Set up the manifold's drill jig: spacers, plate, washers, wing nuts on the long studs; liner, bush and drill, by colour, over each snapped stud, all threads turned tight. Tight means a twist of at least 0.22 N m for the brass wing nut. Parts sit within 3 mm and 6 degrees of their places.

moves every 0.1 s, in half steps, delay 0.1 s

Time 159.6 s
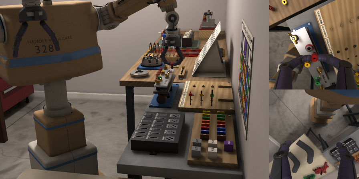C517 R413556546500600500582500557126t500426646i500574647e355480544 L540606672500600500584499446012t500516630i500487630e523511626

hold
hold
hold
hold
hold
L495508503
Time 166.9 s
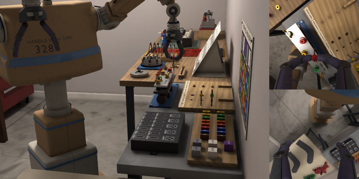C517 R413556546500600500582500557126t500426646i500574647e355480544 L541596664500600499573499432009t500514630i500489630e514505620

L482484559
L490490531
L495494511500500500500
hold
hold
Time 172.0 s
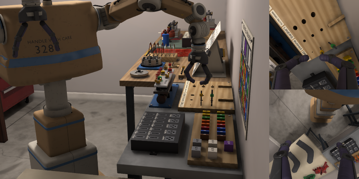C517 R413556546500600500582500557126t500426646i500574647e355480544 L563614611499600501573501432026t500522630i500479630e513520609

L505524487
L501506497
L497498502
hold
hold
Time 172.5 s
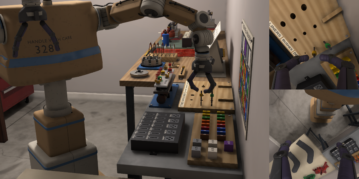C517 R413556546500600500582500557126t500426646i500574647e355480544 L566620607500600500573500432026t500522630i500479630e516525609

hold
L497518502t500495500i500505500
L497534502
L498526501t500496500i500505500
L498508501t500497500i500505500
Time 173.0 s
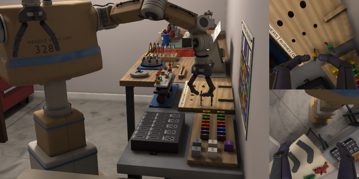C517 R413556546500600500582500557126t500426646i500574647e355480544 L566625607500600500573500432018t500517630i500483630e516528609

Li500505500
Lt500497500i500505500
Lt500499500i500502500
Lt500499499i500504498
Lt500496497i500508495
Lt500493496i500511493
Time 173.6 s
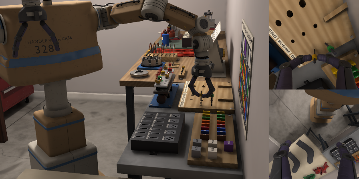C517 R413556546500600500582500557126t500426646i500574647e355480544 L566626607500600500573500432011t500515630i500488631e517529609

L497490502
L497482502t500492496i500511494
L496468501i500511495
L497454502
L491438508
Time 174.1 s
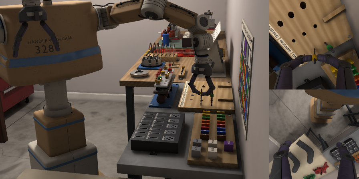C517 R414556546500600500582500557126t500426646i500574647e355480544 L566623607500600500573500432009t500514629i500489630e516527609

L483430521
L467422547e471442500
L451424570e464438501
L438430586
L434444594
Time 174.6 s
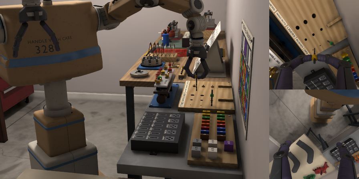C517 R413556546500600500582500557126t500426646i500574647e355480544 L560605616501600500573499432008t500514629i500489630e509513609

L432454603
L431460604
L427462606
L429468605e497468524
L431476601
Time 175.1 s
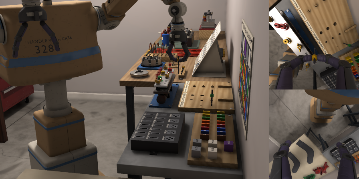C517 R413556546500600500582500557126t500426646i500574647e355480544 L543593642501600499573499432008t500514629i500489630e503503611

L435486596
L451506573
L466520550
L484516526
hold
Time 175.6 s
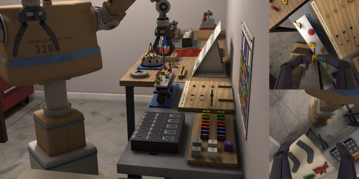C517 R413556546500600500582500557126t500426646i500574647e355480544 L530593662501600499573499432008t500514629i500489630e507499618

hold
hold
L495504503
L496512505
L496512505
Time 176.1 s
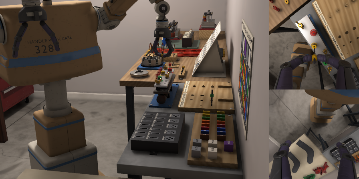C517 R413556546500600500582500557126t500426646i500574647e355480544 L529594664500600500573500432008t500514629i500489630e509500619

L497508502
L496506501
L497506499
hold
L498500501
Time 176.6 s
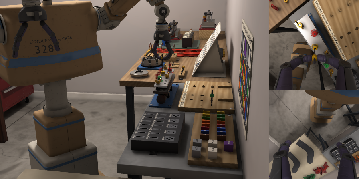C517 R413556546500600500582500557126t500426646i500574647e355480544 L529597664500600500573500432008t500514629i500489630e511502619

hold
hold
L496514501
L496532501
L498540501
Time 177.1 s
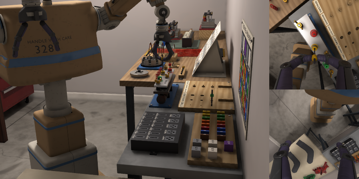C517 R413556546500600500582500557126t500426646i500574647e355480544 L529599664500600500573500432008t500514629i500489630e512504619

L498538501
L498528501
L496516501
L496506501
hold
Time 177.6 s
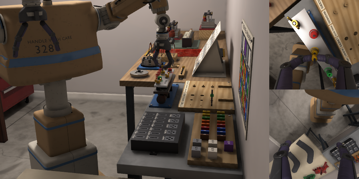C517 R414556546500600500582500557126t500426646i500574647e355480544 L529608664500600500573500432008t500514629i500489630e517510619

hold
Lt500495498i500509495
L498494501t500498499i500503498
L498492501t500501500i500499500
L497486499t500503500i500497500
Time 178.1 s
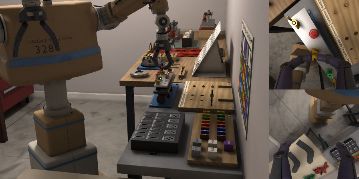C517 R413556546500600500582500557126t500426646i500574647e355480544 L529608664500600500573500432009t500514630i500489630e518511620

L499466498t500505500i500495500e479472498
L504446492t500508500i500491500
L517430476t500504500i500493500
L533426456i500496500
L551446433
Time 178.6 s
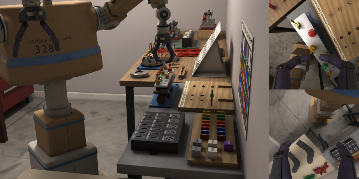C517 R413556546500600500582500557126t500426646i500574647e355480544 L531598662500600500573500432025t500522630i500480631e511503618

L565476419
L572504411
L571520410e509522489
L571530410e518526495
L571534410e526530499
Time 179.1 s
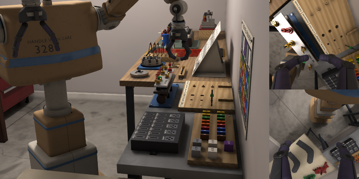C517 R414556546500600500582500557126t500426646i500574647e355480544 L547594641499600501573501432026t500522630i500479631e505504612

L570536411
L567536415
L569542413
L565550419
L556558430
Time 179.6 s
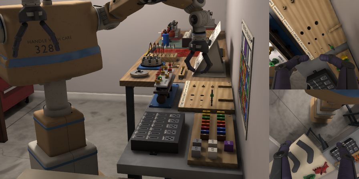C517 R413556546500600500582500557126t500426646i500574647e355480544 L566604617499600501573502432026t500522630i500479631e514513614

L546564444
L529560465
L515550483
L503530493
hold
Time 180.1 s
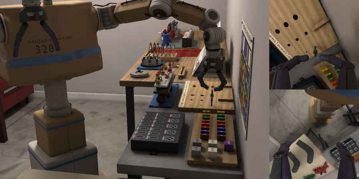C517 R414556546500600500582500557126t500426646i500574647e355480544 L576619604499600501573501432026t500522630i500479631e525529619

L497498502
hold
hold
hold
L497518502t500494500i500505500
L497534502
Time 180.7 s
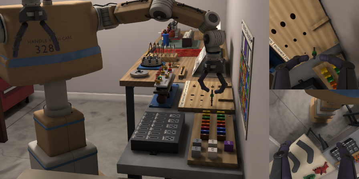C517 R414556546500600500582500557126t500426646i500574647e355480544 L577620604500600500573500432026t500522630i500479631e525530619

L497526502t500495500i500505500
L496508501t500497500i500505500
Li500505500
Lt500498500i500505500
Lt500501499i500502499
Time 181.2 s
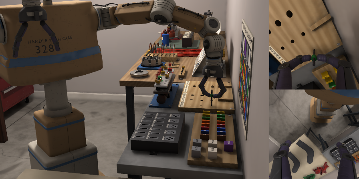C517 R414556546500600500582500557126t500426646i500574647e355480544 L577626604500600500573500432012t500515630i500486631e526534619

Lt500498497i500506496
Lt500494496i500509494
Lt500493496i500510494
L497490502t500493497i500510495
L496482501
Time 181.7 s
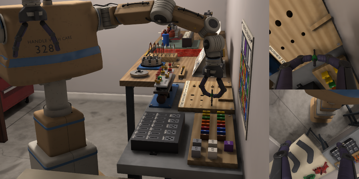C517 R414556546500600500582500557126t500426646i500574647e355480544 L577626604500600500573500432009t500514629i500489629e526534619

L496468501t500493497
L494454502i500511495
L486442507
L473440517
L448438531
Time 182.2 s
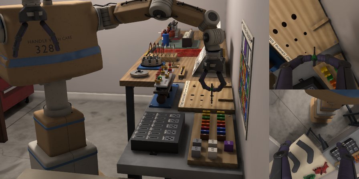C517 R414556546500600500582500557126t500426646i500574647e355480544 L576618605500600500573500432009t500514629i500489630e524527618

L425440547e438450453
L411446554e432454454
L404456559e433456463
L402464563e436460471
L402468563
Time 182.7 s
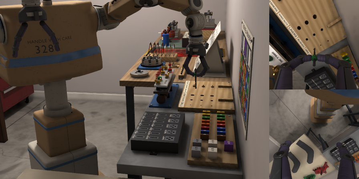C517 R413556546500600500582500557126t500426646i500574647e355480544 L558604616501600499573499432008t500514629i500489630e507513607

L401470564
L402470563
L409472558
L417476552
L433482544
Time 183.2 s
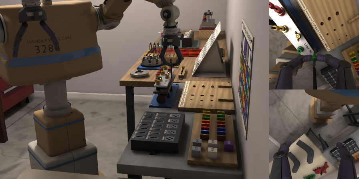C517 R413556546500600500582500557126t500426646i500574647e355480544 L534596632501600499573498432008t500514629i500489630e493506603

L451486531e479482505
L472492519
L488496508
hold
hold
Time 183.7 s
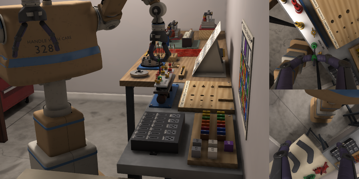C517 R413556546500600500582500557126t500426646i500574647e355480544 L523594639501600500573499432008t500514629i500489630e488502604

hold
hold
L499498506
hold
hold
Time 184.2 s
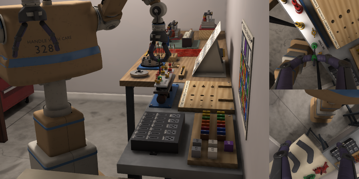C517 R413556546500600500582500557126t500426646i500574647e355480544 L523594640500600500573500432008t500514629i500489630e488502604

hold
L497504502
L495510503
L497512502
L498508501
L498506501
